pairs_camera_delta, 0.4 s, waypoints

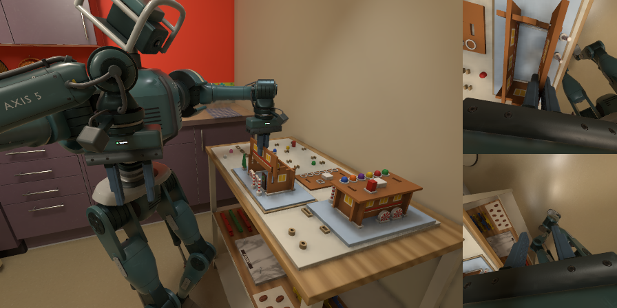R -170 73 413, 0 93 38, -97 9 -22, 40. L 107 -8 803, 1 92 38, -95 13 -30, 7. Base. Camera 446, 0 -92 -38

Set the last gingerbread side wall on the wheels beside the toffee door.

R: rotation rx=+0.1 ry=+0.1 rz=-0.2 | L: position x=+0 y=+9 z=+4 rotation rx=+0.3 ry=-0.2 rz=-0.4 grip=-3 | base forward=+0 left=+0 turn_left=+0.0
